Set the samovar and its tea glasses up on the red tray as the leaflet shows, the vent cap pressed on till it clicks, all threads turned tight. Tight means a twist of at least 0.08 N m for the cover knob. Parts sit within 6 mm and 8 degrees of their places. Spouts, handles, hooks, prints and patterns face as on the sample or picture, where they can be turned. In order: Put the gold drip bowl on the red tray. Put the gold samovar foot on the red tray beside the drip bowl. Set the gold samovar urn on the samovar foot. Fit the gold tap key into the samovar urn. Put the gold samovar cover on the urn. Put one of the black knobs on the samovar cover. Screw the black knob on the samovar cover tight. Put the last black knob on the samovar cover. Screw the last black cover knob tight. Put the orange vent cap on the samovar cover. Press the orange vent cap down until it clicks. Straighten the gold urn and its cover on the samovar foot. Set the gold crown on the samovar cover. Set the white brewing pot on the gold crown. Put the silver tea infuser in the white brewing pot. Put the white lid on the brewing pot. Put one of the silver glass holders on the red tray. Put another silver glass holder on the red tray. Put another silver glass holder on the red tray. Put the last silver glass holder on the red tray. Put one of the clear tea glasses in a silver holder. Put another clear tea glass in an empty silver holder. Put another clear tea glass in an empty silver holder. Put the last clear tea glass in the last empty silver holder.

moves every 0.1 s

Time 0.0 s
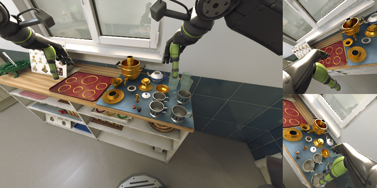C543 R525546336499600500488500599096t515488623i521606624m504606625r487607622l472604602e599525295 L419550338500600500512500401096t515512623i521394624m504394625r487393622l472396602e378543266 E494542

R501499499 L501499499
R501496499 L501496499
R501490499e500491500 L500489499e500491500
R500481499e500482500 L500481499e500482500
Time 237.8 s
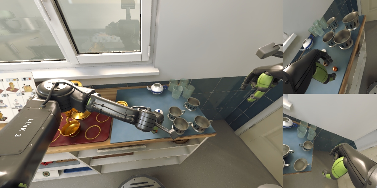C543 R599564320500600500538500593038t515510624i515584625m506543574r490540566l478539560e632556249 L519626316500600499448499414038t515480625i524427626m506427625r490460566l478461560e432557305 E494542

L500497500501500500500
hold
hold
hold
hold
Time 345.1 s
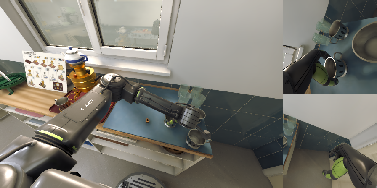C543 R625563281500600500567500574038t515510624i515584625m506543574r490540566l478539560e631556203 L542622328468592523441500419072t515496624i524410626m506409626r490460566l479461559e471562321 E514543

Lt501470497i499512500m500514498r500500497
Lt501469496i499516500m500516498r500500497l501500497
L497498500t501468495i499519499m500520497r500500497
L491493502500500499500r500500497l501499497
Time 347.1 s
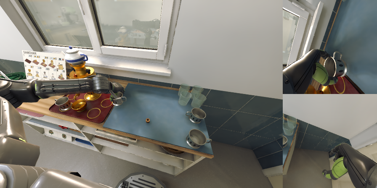C543 R625563281500600500567500574038t515510624i515584625m506543574r490540566l478539560e632556202 L455613361469592523441500419066t516492624i524411625m506411625r490457556l478458551e388554297 E514543

L445510520
L458514515
L474514510
L488509505
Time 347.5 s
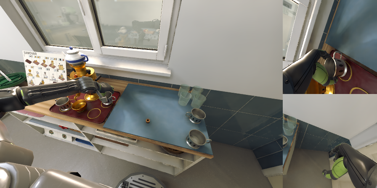C543 R625563281500600500567500574038t515510624i515584625m506543574r490540566l478539560e632556202 L438618368469592523441500419066t516492624i524411625m506411625r490457556l478458551e381557289 E514543

hold
hold
L501499499
hold
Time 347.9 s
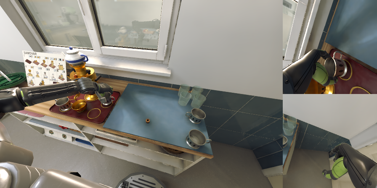C543 R625563281500600500567500574038t515510624i515584625m506543574r490540566l478539560e632556202 L436620368469592523441500419066t516492624i524411625m506411625r490457556l478458551e381557288 E514543

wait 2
L501500500
Lt501468495m500518497
L501499499
hold
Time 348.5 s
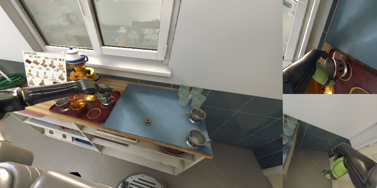C543 R625563281500600500567500574038t515510624i515584625m506543574r490540566l478539560e632556202 L436620368469592523441500419066t516491624i524411625m506411625r490457556l478458551e381557289 E514543

hold
L497500499
L495503497500501499500
L495505497
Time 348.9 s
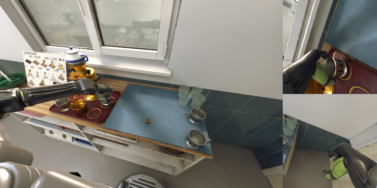C543 R625563281500600500567500574038t515510624i515584625m506543574r490540566l478539560e632556202 L435621368470592523441501419066t516491624i524411625m506411625r490457556l478458551e380558288 E514543

L497506498500501499500
L499505499
L499504499
L500502499
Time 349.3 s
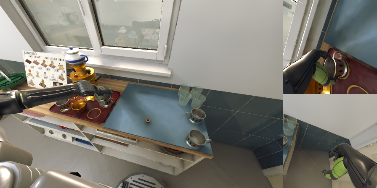C543 R625563281500600500567500574038t515510624i515584625m506543574r490540566l478539560e632556202 L435623367471593523440501420066t516491624i524411625m506411625r490457556l478458551e380558287 E514543

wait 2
L500499500
Lt501476497i499514500m500514498
Lt500492500i500505500m500505500
Lt500501500i500499500m500499500
Lt500503500i500497500m500497500
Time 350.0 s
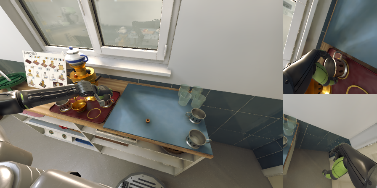C543 R625563281500600500567500574038t515510624i515584625m506543574r490540566l478539560e632556202 L435624367471593523440501420069t516494624i524410625m506410626r490457556l478458551e380558287 E514543

L500497500t500504500i500495500m500495500
L500492500t500518499i499488500m500483500r500502504l500501504
L502487498i499491501m500486500r500501504l500501503
L514486492500500499500t500510499m500494499r500502507l501502506
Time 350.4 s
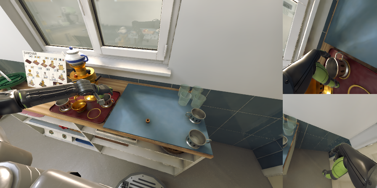C543 R625563281500600500567500574038t515510624i515584625m506543574r490540566l478539560e632556202 L435621367471593523440501420096t516509624i524398626m507395626r490458559l478459554e380558287 E514543

L528486485500501499500i500498500r500501504l500501503
Re500501500 L542490478499503498500t499499500r500499503l500500503e510495514
L551495474497505497500r500500502l500500502
L554497472496507497500r500500502l501501502
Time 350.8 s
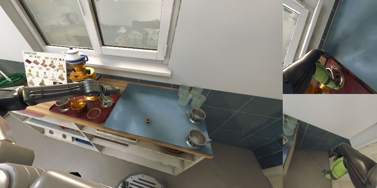C543 R625563281500600500567500574038t515510624i515584625m506543574r490540566l478539560e632556202 L452617359474594523437502422096t515510623i524397625m507396625r490459564l478460558e383556292 E514543

L555497471496507496500l501500501
L554497472496507496500r500501501l501500501
L554497472496507496500r500501501e529496528
L554496471496507496500
